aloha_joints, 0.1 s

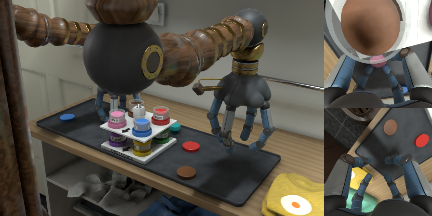R joints 8 -7 -2 99 0 -92 -1, 483 -280 123, 0 0 -100, 100 -8 0, 61, tips 0 -40 179, 41 0 179, 0 41 179, -41 0 179. L joints -5 10 -5 66 1 -76 33, 589 166 25, 0 0 -100, -91 -41 0, 46, tips 0 33 178, 33 0 178, 0 -33 177, -33 0 177. Torso joints 763. Base. Camera -342 -539 571, 80 46 -39, 50 -86 1
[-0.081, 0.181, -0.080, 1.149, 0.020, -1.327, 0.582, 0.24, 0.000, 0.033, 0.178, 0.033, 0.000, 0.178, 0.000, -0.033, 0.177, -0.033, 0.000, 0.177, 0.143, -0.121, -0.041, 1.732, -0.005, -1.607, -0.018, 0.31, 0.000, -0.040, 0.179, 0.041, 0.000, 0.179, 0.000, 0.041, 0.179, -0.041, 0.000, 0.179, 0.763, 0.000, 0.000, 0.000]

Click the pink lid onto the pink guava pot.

[-0.080, 0.159, -0.080, 1.236, 0.016, -1.390, 0.583, 0.16, 0.000, 0.028, 0.176, 0.024, 0.000, 0.174, 0.000, -0.024, 0.174, -0.024, 0.000, 0.174, 0.143, -0.122, -0.041, 1.734, -0.005, -1.607, -0.018, 0.32, 0.000, -0.040, 0.179, 0.040, 0.000, 0.179, 0.000, 0.040, 0.179, -0.040, 0.000, 0.179, 0.763, 0.000, 0.000, 0.000]
